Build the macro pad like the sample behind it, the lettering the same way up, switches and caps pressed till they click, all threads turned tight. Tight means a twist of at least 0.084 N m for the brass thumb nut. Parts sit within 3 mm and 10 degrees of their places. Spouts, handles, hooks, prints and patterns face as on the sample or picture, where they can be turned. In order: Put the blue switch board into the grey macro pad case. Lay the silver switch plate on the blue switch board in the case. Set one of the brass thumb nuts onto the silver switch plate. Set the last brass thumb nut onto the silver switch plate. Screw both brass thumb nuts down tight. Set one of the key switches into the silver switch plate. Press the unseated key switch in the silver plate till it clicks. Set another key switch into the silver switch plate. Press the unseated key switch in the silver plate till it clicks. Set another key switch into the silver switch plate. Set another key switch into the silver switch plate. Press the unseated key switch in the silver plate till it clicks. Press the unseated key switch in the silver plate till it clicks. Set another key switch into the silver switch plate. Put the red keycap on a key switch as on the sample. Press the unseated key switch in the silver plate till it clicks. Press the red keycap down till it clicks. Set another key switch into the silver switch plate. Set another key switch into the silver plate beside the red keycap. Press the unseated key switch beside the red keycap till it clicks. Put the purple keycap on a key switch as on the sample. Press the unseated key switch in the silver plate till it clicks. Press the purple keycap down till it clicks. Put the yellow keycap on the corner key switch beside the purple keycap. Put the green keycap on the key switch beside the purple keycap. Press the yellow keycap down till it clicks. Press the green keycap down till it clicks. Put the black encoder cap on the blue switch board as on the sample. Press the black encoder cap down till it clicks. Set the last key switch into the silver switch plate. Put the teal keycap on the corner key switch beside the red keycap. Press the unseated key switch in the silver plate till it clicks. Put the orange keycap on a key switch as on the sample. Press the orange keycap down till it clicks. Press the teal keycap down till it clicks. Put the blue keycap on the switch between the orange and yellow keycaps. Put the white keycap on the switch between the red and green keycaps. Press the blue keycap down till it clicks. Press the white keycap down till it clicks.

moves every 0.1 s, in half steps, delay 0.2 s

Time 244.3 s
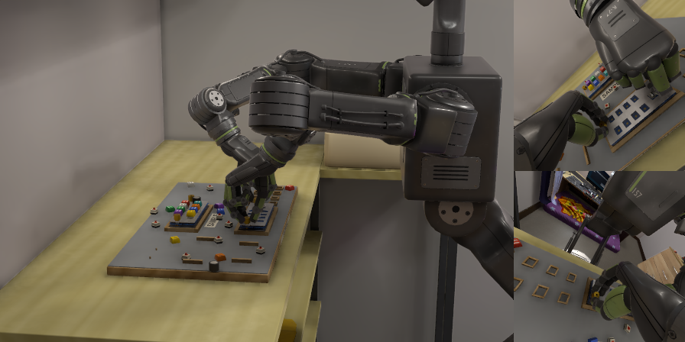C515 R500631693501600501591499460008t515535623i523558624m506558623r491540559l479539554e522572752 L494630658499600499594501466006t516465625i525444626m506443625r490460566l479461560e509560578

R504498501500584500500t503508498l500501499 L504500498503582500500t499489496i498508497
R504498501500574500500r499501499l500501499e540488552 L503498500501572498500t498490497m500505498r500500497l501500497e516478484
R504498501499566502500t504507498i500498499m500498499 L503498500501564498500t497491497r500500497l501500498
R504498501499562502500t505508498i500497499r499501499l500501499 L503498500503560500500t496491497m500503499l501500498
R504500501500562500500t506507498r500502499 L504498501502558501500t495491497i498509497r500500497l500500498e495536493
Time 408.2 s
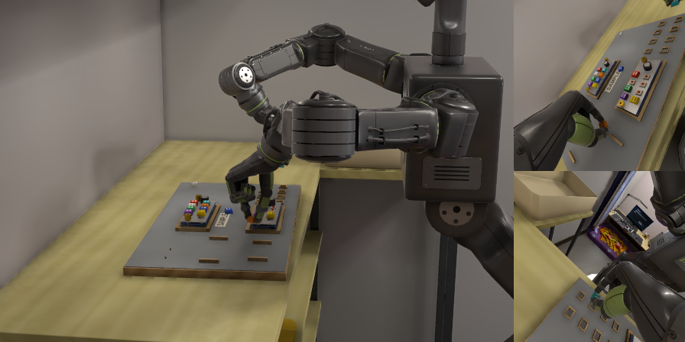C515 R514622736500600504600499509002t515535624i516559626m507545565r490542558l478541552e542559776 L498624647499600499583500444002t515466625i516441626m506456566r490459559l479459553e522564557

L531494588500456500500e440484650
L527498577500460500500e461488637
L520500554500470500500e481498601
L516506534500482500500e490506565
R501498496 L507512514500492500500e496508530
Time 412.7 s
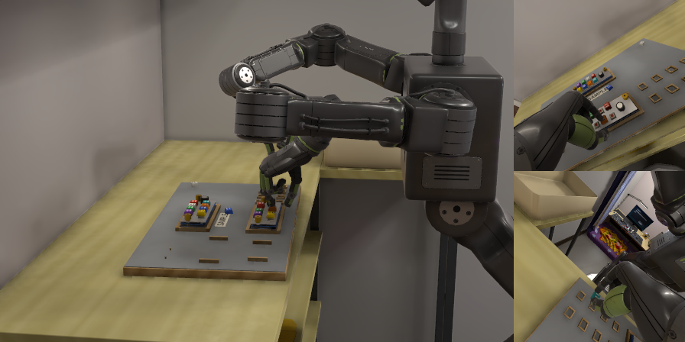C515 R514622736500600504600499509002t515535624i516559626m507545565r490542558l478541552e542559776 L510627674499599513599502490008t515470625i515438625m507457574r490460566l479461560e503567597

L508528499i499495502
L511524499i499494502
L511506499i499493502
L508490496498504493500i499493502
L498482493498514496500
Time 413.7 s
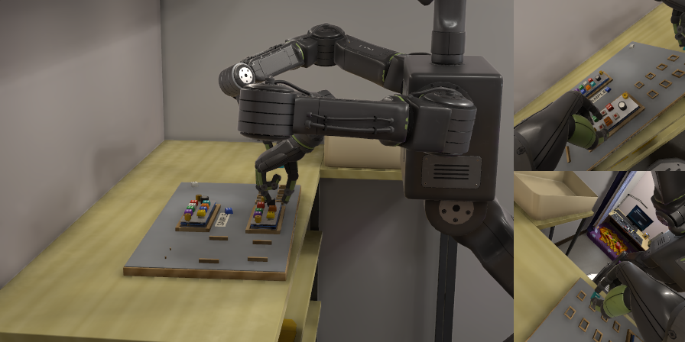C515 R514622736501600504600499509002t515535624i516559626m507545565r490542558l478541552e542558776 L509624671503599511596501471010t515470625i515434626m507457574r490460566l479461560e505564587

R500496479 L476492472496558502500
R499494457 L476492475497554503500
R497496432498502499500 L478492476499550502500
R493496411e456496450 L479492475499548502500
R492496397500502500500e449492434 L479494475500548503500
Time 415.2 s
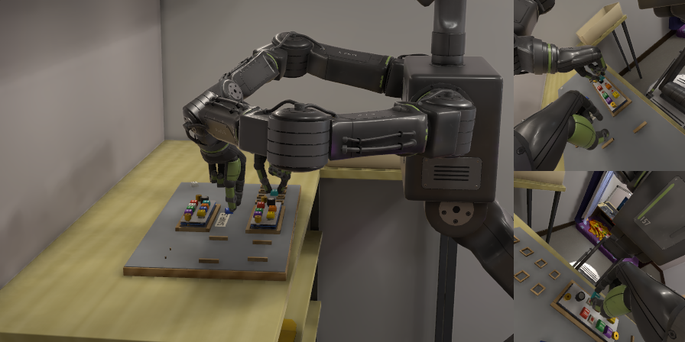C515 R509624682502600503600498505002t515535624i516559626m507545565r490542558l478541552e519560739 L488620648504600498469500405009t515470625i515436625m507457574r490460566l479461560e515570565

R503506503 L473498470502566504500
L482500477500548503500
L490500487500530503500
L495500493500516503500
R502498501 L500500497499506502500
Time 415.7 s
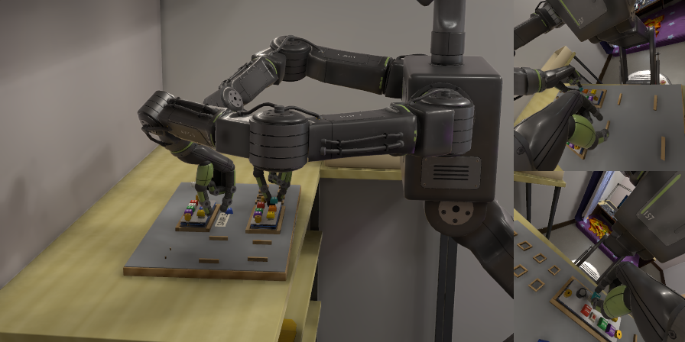C515 R509627682501600503600499505002t514535624i516559626m507545565r490542558l478541552e518562738 L480619639501600500419501442009t515470625i515436625m507457574r490460566l479461560e509573576

hold
Rt502507498
hold
hold
L502498501
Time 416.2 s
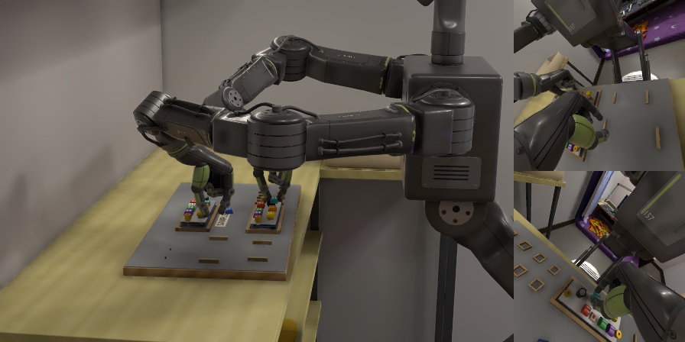C515 R509627682501600503600499505002t514535624i516559626m507545565r490542558l478541552e518562738 L479620638500600500414500448009t515470625i515436625m507457574r490460566l479461560e508573578

R503498503500502500500
R502500504497516500500
R502502507496526499500
R502504507496520499500
R502506504
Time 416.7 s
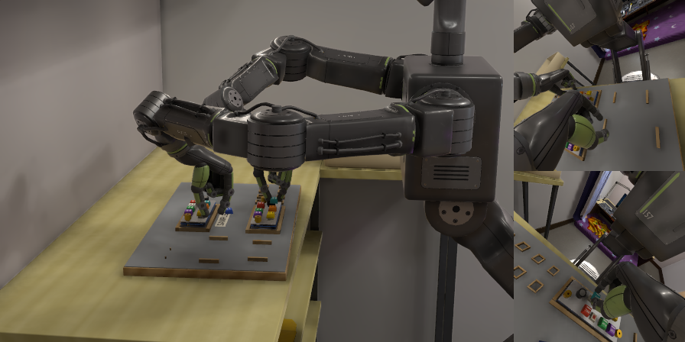C515 R509627682501600502600499500002t515535624i516559626m507545565r490542558l478541552e519562740 L479620638500600500415500448009t515470625i515436625m507457574r490460566l479461560e508573578

R502506501
R503506500
R503504500
R502504501t502506498i501494498
Rt500502500i500498500
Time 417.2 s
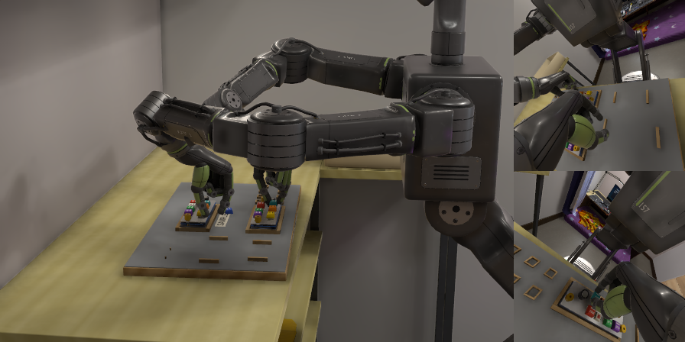C515 R509629683502600500600498491002t515535624i516559626m507545565r490542558l478541552e519564743 L479620638500600500415500448009t515470625i515436625m507457574r490460566l479461560e508573578

Rt500499500i500501500
Rt500496500i500503500
Rt500495500i500504499
hold
hold
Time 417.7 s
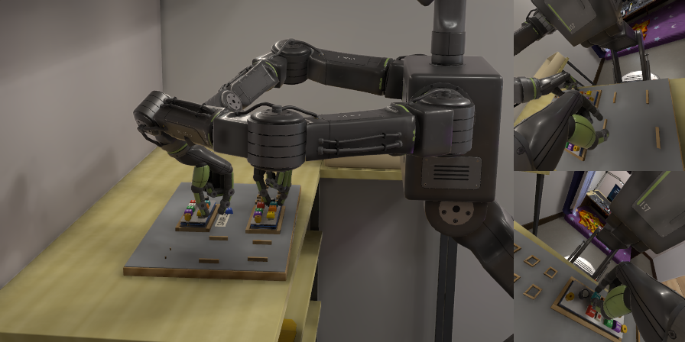C515 R509630682502600500600498492004t515534624i515561626m507545565r490542558l478541552e519564742 L479620638500600500415500448009t515470625i515436625m507457574r490460566l479461560e508573578

Rt500495501
hold
Rt500494501
R502496501
R502488501t500493501
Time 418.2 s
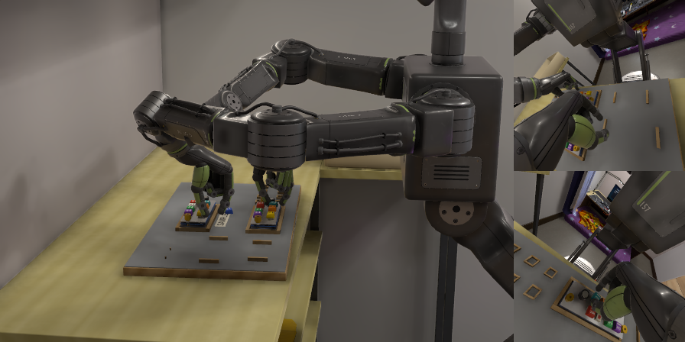C515 R509630682502600500600498492007t515533623i515564625m507545565r490542558l478541552e519564742 L479620638500600500415500448009t515470625i515436625m507457574r490460566l479461560e508573578

R504482501502500501500
R518484494508500499500t500495501e499482486
R530490489514500499500t500500501m500500502r500500501l500499501
R526502491511500499500t500503500m500501503r500500503l501498503
R513514497m500501504r500500504l501498506
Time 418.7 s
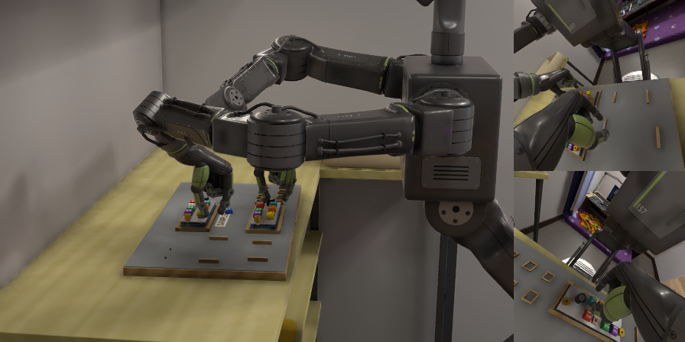C515 R512627682502600504600498492013t515526624i515564625m507545565r490542558l478541552e519562742 L479620638500600500415500448009t515470625i515436625m507457574r490460566l479461560e508573578

R504524501m499499506r500500504
R503530503500500500500t500503500r500500502
R505530504i500499500m500499504r500500502
R507530504r500499501l500500501
R505530504m500500501r500499501
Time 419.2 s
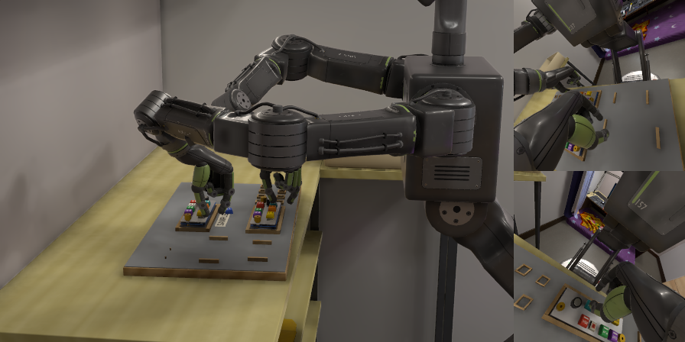C515 R513628681500600508600501491010t516529624i515565625m506544572r490542563l479539558e519562739 L479619638500600500415500448009t515470625i515436625m507457574r490460566l479461560e508573578

R502526504t499503500r500499501
R503510505
R505490507501502493500t498502501r500499501e500498500
R496482517499514494500e506490515
R483480530498532499500t500497500i500504500e512492536
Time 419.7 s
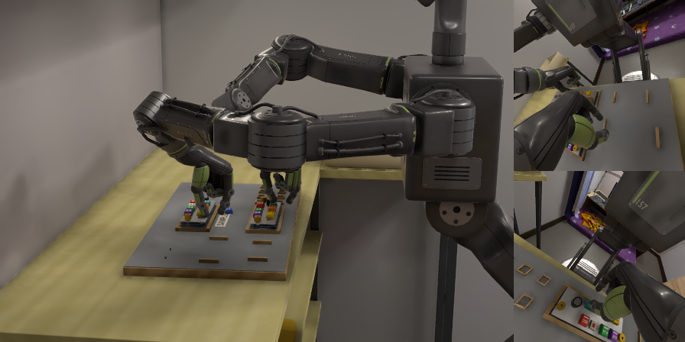C515 R513628681500600508600501491009t515530624i516564625m506544573r490541564l478539559e519561739 L479620638500600500415500448009t515470625i515436625m507457574r490460566l479461560e508573578

R470486545497550500500t500495500m500500501r500500501l500500501e521498559
R457490558497564500500t501495500e529500571 L503498505t500502500i500498500
R448494569497576500500i499501500e538500579 L504502524
R444496573499582502500 L505506544
R444498576497582503500 L508508569e481502547
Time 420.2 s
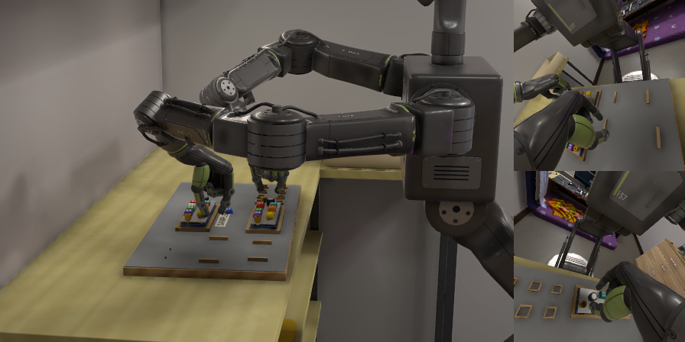C515 R505625692505600506587499450014t515527625i516567625m506544574r490540566l478539559e524560752 L479620639500600500415500448010t515471625i515436625m507457574r490460566l479461560e508573578

R446500574497582503500 L511508590e479500563
R447502573500584503500 L513508602e477504577
R447504573500584503500 L513508610e482508587
R445502572499582504500 L511506611500500503500e484504594
R445504572501582506500 L513508610e492504597
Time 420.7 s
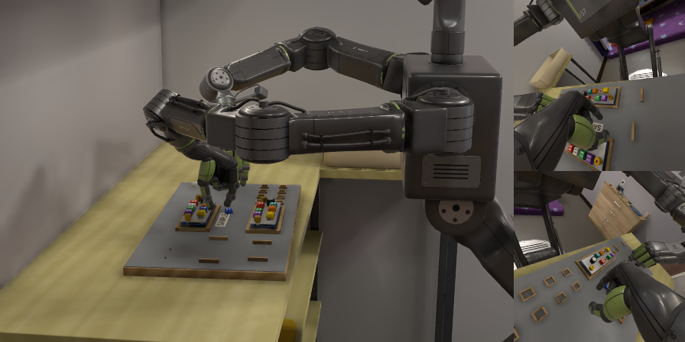C515 R490626712506600502524500403014t515526625i515567625m506544574r490540566l478539559e537560771 L481623662501600499414500448011t515472625i515435625m507457574r490460566l479461560e503574592

R447504570502582504500 L512508598e497504591
R445504569500584503500e532498524 L510508584
R445504569503584503500e524498518 L508508562
R446504567503582503500e516486508 L506510539
R451506558503574503500e506494502 L503512515
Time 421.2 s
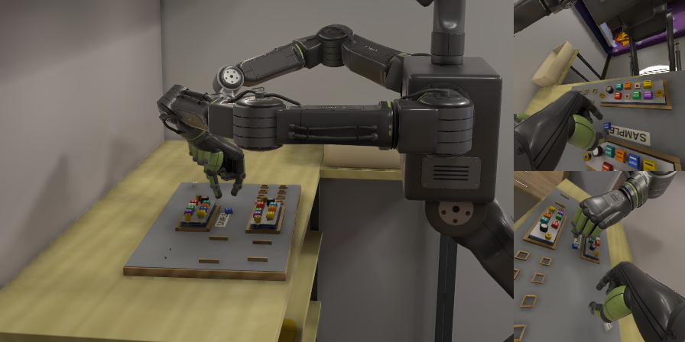C515 R474628732504600499447501415014t515526625i515567625m506544574r490540566l478539559e549559782 L483625689500600499414499448011t515472625i515435625m507457574r490460566l479461560e502575617

R457506548503562503500e497508500 L502510501
R472508534503544503500e497510500 L501506498
R483506520502528501500e494504498 L501502498
R494506508502514501500
R497506500 L503500497
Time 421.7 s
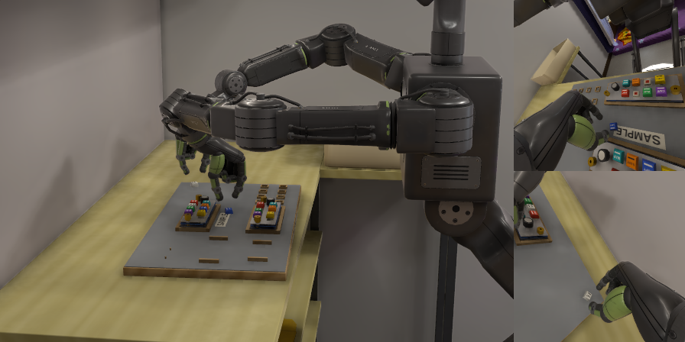C515 R463631746502600500409502458014t515526625i515567625m506544574r490540566l478539559e551559783 L483628693499600499415499448011t515472625i515435625m507457574r490460566l479461560e502576623

hold
hold
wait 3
R504496495
hold
hold
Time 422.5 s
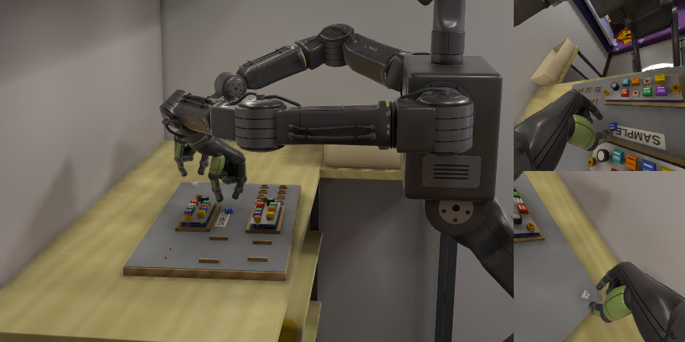C515 R462632747502600501408502461014t515526625i515567625m506544574r490540566l478539559e550559783 L483628693499600499415499448012t515472625i515435625m507457574r490460566l479461560e502576623

hold
L509508486
L514520477503500500500
R501498496 L510524482
L504520493
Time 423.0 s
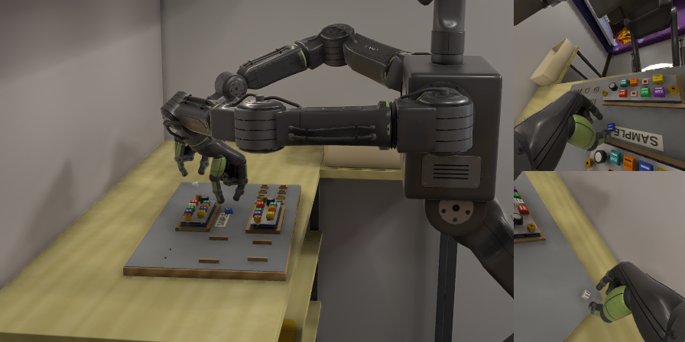C515 R462632747502600501408502461014t515526625i515567625m506544574r490540566l478539559e550559783 L484630691499600499414499448012t515472625i515435625m507457574r490460566l479461560e502577621

L503514497
L503506500t500494500i500504500
L501500498
Lt500494499i500504500
L503500497t500494499i500504500
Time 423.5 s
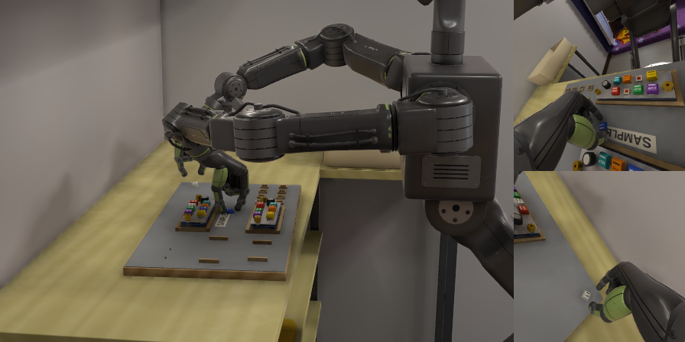C515 R462632747502600501408502461014t515526625i515567625m506544574r490540566l478539559e550559783 L485634690499600500415500448009t515470625i515436625m507457574r490460566l479461560e502580618

Lt500495500i500504500
Lt500498499i500502499
Lt501494498i501506498m500500497r500500497l500500498
Ll500500497
Lt501493498i501507498m500500497r500500497
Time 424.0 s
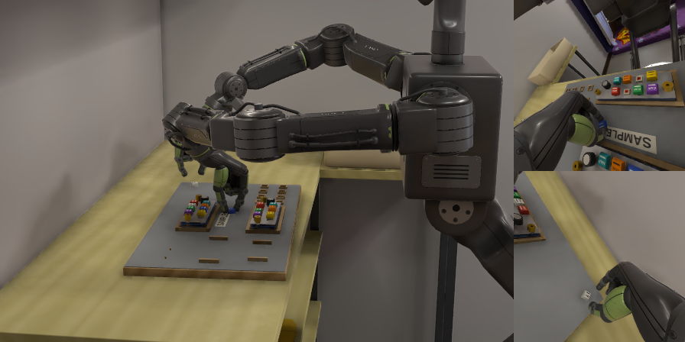C515 R462632746502600501408502461014t515526625i515567625m506544574r490540566l478539559e550559783 L485634690499600500415500448003t515466625i515439625m507457574r490460566l479461560e502580618

L498498496m500500497r500500497l501500497
L497498495m500500497r500500497
Lm500500497r500500497l501499498
L500496497m500500497r500500497l500499498
L501486498
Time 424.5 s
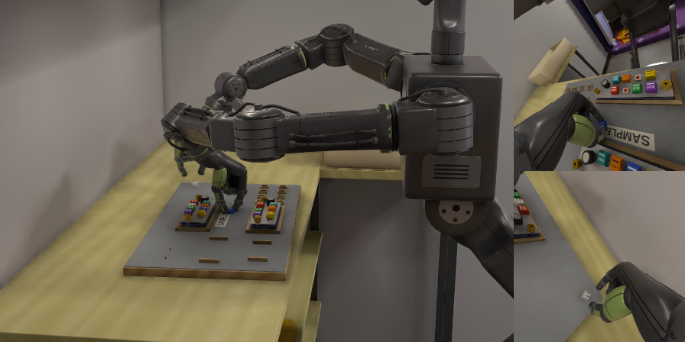C515 R462632746502600501408502461014t515526625i515567625m506544574r490540566l478539559e550559783 L484634690500600500414500448002t515465624i516440625m507456569r490460561l479461555e502580618

L503472497500498500500m500500497r500499498l500499498
L505470494500486500500
L511472491500470500500
L517476486500450500500m500499499r499499499e498480428
L521478481500436500500
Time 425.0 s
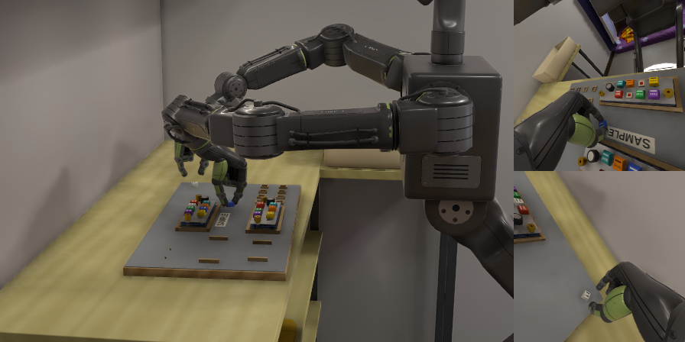C515 R462632747502600501408502461014t515526625i515567625m506544574r490540566l478539559e550559783 L485630689499600500419499442002t515465624i516440625m507456565r490459558l479459553e502578616

L522480480500428500500
L521480481501424498500
L521484481501428498500e515454435
L520486483501436498500e517442452
L518486484500440500500
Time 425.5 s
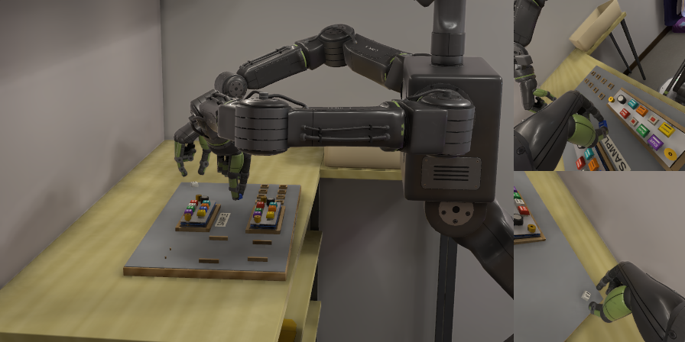C515 R462632746502600501408502461014t515526625i515567625m506544574r490540566l478539559e550559783 L490625684499600499469499405003t515465624i516440625m507455564r490458558l479459552e503571594

L518488484500442500500
L519488487500442500500
L517490486501444498500
L518492484501444498500e508480494
L518492484500440500500e501500496
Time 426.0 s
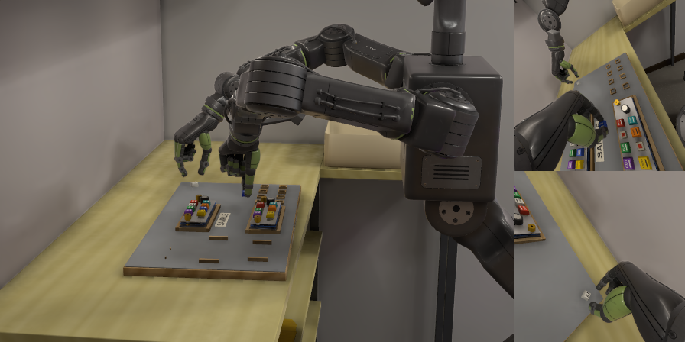C515 R462632746502600501408502461014t515526625i515567625m506544574r490540566l478539559e550559783 L494622681499600499525499403003t515465624i516440625m507455564r490458558l479459552e508554586

L517494483500434500500e498496509
L518494484500428500500e495490525
L520494483500422500500e492488540
L522496480500418500500e491486555
L524496478500416500500e490486568
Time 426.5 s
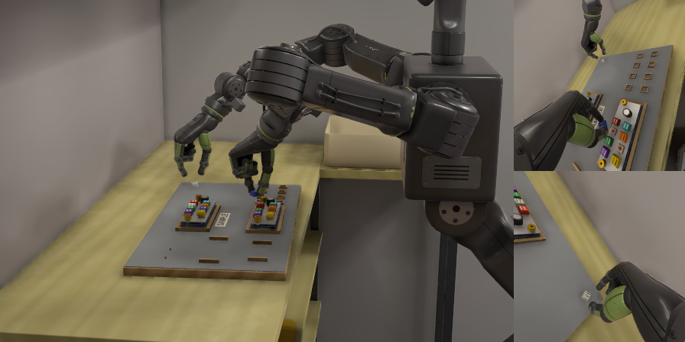C515 R462632746502600501408502461014t515526625i515567625m506544574r490540566l478539559e550559783 L499621676499600499577500436003t515465624i516440625m507455564r490458558l479459552e509550587

L525500479500416500500e491488576
L524504481500422500500
L520506483498432499500
L514508486498450499500
L509512489498468499500
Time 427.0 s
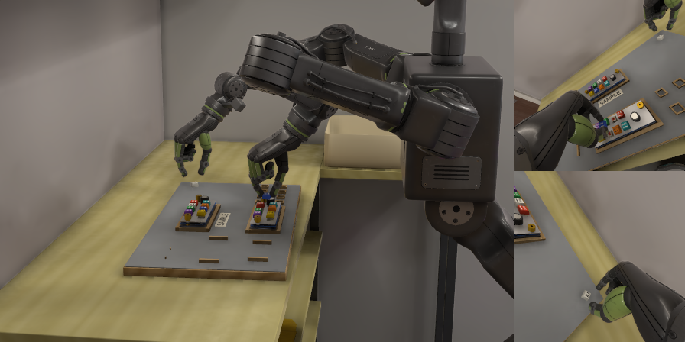C515 R462632747502600501408502461014t515526625i515567625m506544574r490540566l478539559e550559783 L505621671498600500600502505003t515465624i516440625m507455564r490458558l479459552e506547604

L505516494498484499500
L504518495
L503512497
L503506500500500500500
hold
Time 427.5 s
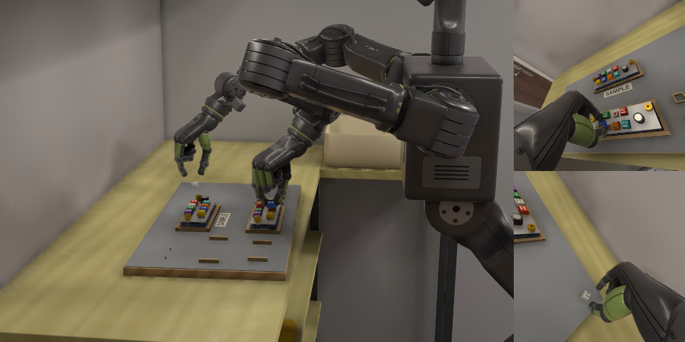C515 R462632746502600501408502461014t515526625i515567625m506544574r490540566l478539559e550559783 L506625669499600499597502526003t515465624i516440625m507455564r490458558l479459552e505550611

L501500498
hold
hold
L504498498502524501500e501492480
R503498497 L504500498502544501500
R506506487501502498500 L505502497502534501500
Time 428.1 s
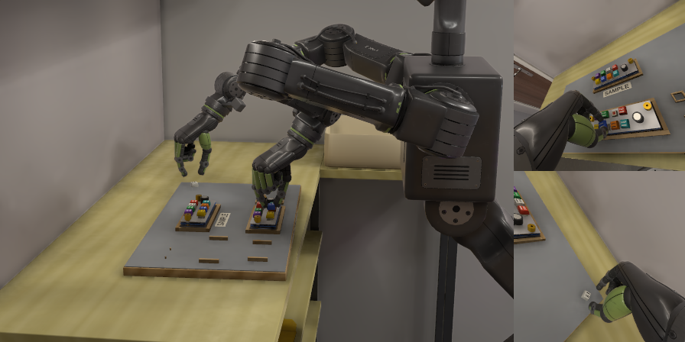C515 R462632746502600501408502461014t515526625i515567625m506544574r490540566l478539559e550559783 L506626670499600499597502526003t515465624i516440625m507455564r490458558l479459552e505551611

R508516478501504498500e496512499 L503504497
R506520484 L501506498
R504522495t500507500i500495500 L502506501
R503514497 L503506500
R504506498t500506500i501494500 L503504497t500495499i501505499
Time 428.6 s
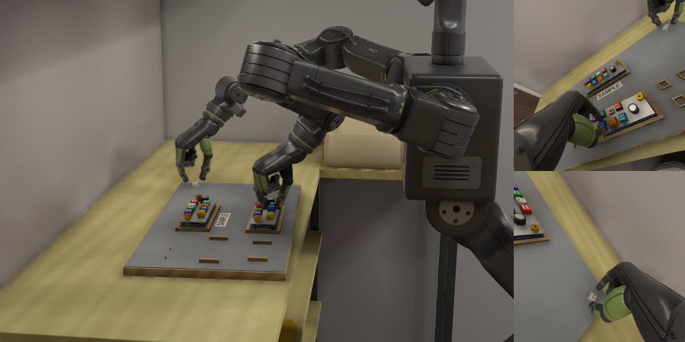C515 R463635744502600501407503463014t515526625i515567625m506544574r490540566l478539559e549561783 L506627670498600500600502504003t515465624i516440625m507455564r490458558l479459552e505550606

R503500497t500506500i501494500 Lt500498500i500502500
Rt500506499i501494500 Lt500501500i500499500
Rt500507499i500494500 Lt500503500i500498500
Rt500505498i500497499
Rt501509497i501493497m500500498r500500498l501501498
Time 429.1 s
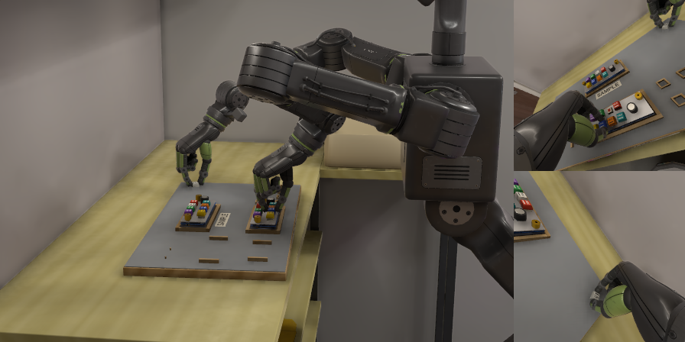C515 R463637744502600501407502463004t515533625i516560626m506544574r490540566l478539559e549562782 L507628670498600500600502504004t515466624i516439626m507455564r490458558l479459552e505551607

Rt501510497i501493497m500500497r500500497 Li499498500
Ri501492497m500500497l501501497
Rm500500497r500500497 Li499497500
Rm500500497r500500497l500500498
R501498498 L500496497i499497500
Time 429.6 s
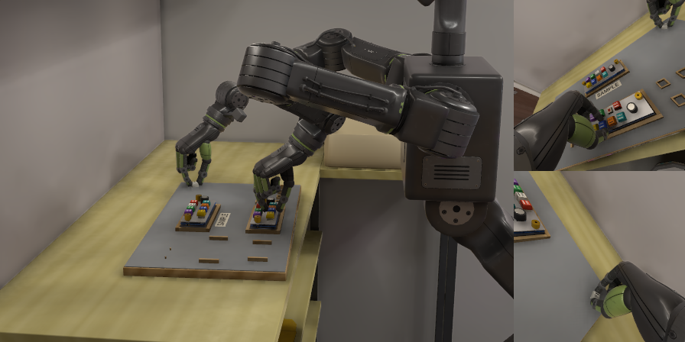C515 R463637744502600501407502463002t515534625i516559625m506544571r490540563l479540557e549562782 L507628670498600500600502504006t515468624i515439625m507455564r490458558l479459552e505551607

R501492498m500500497r500500497l500500498 L501490498i499496501
R503484497500498500500 L504484495503500500500
R509478486500488500500m500500497r500501498l500501498 L515484492514500499500
R516478474500474500500 L525490489523500501500t500501500i500501500m500502503r500501502l500501502e503502466
R525480458500456500500 L520502491517500501500t500502500m500500504r501503503l500501503
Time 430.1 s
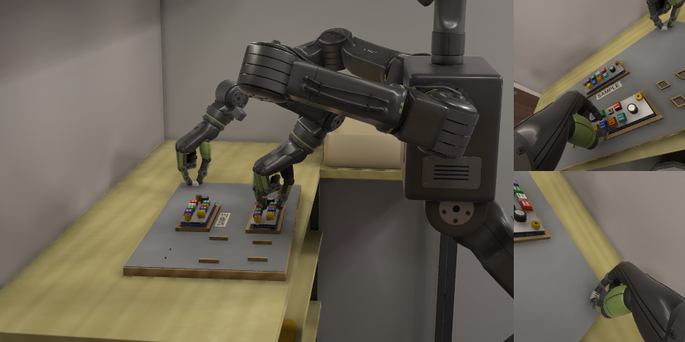C515 R463636744502600501407502462002t515534625i516559625m506544567r490540559l478540554e549562783 L507627670498600500600502504008t515468624i515435625m507455564r490458558l479459552e505550606

R531482448500442500500m500500499r500501499l500500499 L509514495508500499500m499499505r500501506
R537482437500428500500e487520494 L504524498m499500504
R542482428500418500500e476516485 L504530498m500500502l500500502
R543482424500414500500 L506530499m500500502r500500502
R543484424500414500500 L506530499m500500502r500500502
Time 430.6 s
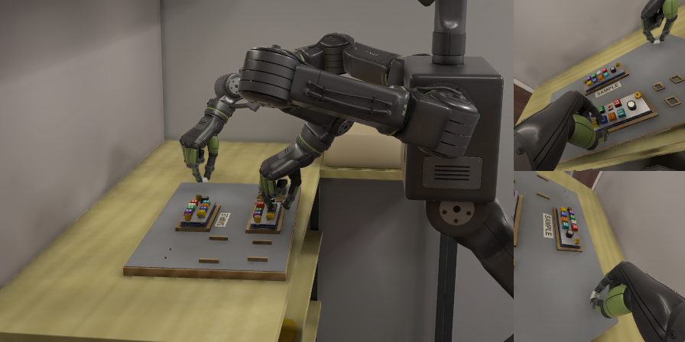C515 R470631732502600501434502425002t515534625i516559625m507544565r490542558l478541552e549565783 L510627669497599513600503505009t515470624i515437625m506456569r490460563l478460555e505552601

R543484424500414500500 L508528499l501500502
R543486427500414500500e449502452 L511524499i499496502m500500502
R544486425500414500500e444500443 L511508499m500500502
R543486424500416500500e446500437 L508488496498504493500i499496502l500501501
R546488424501416498500e445500428 L500480484497512497500
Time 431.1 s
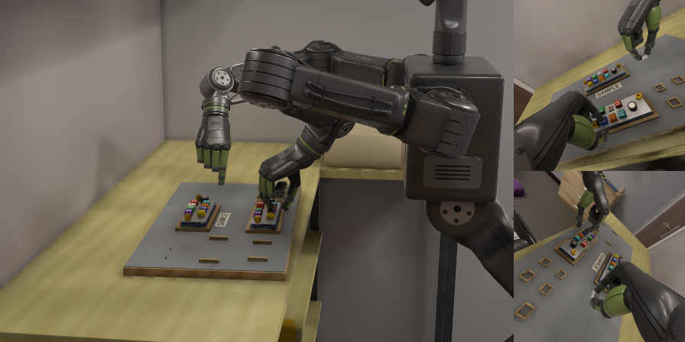C515 R482627711501600501509501400002t515534625i516559625m507544565r490542558l478541552e538569774 L509627669495599513600504505008t515470624i516439624m506456572r490460566l479460558e505552601

R546488424501414498500e447498420 L491476467496522499500t500506500i500494500
R547490422500414500500e451500415 L485478449493532499500t500514500i500487499
R546492424500416500500e458500413 L480480436492542501500i500489499
R539496431500424500500e465496414 L478480430492548501500
R534500440500434500500 L477482428490548502500i500498500m500500501
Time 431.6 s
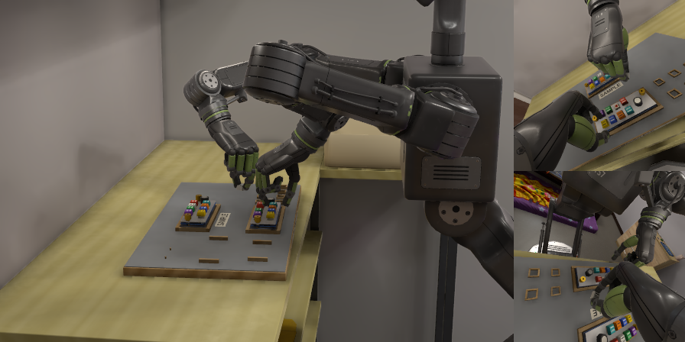C515 R494624691501600501579500439002t515534625i516559625m507544565r490542558l478541552e524569754 L508623662500600509599501489018t515476624i515429626m506456574r490460566l478461559e509549588

R527504458500450500500 L480484436492544504500
R519508474500468500500 L484486447493538505500
R511514491500486500500 L488490464495528503500
R504518501 L494492479497518503500
R502514504 L499496492499508502500
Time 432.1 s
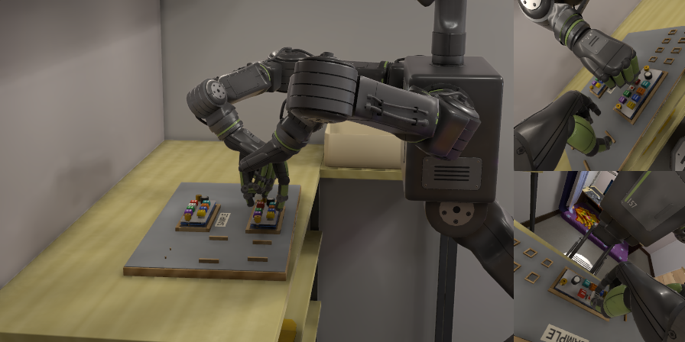C515 R501624677501600501599499489002t515534625i516559625m507544565r490542558l478541552e517569736 L502619644500600501586501450030t515484624i515422625m506456574r490460566l478461559e526550557

R500506503500500500500 L500500497497502500500
hold
hold
hold
hold
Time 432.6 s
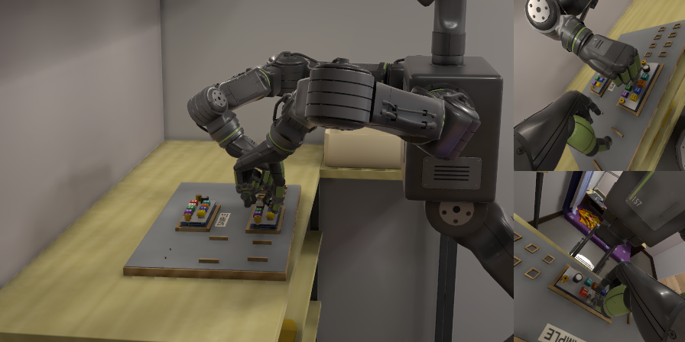C515 R502627677501600501600499491002t515534625i516559625m507544565r490542558l478541552e517571735 L501618641499600499582500443030t515484624i515422625m506456574r490460566l478461559e530552553

hold
R502500504 L503498503
L503498505
R502498504
hold
R503498503
hold
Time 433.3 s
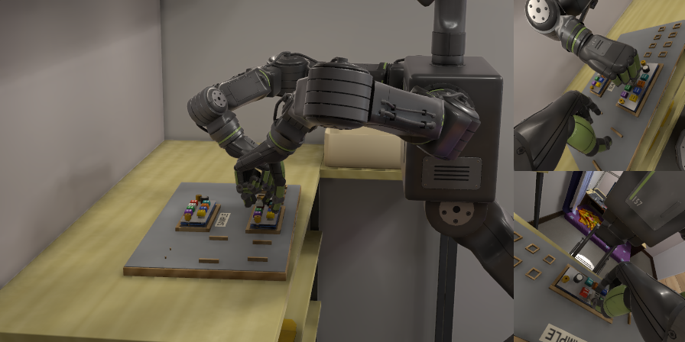C515 R502628677501600501600499491002t515534625i516559625m507544565r490542558l478541552e517571735 L501618641499600499582500443030t515484624i515422625m506456574r490460566l478461559e530551553

R503500503497504500500
R503504503492510501500
R503508503489510501500
R503508503494506501500
R504506501
R503504500
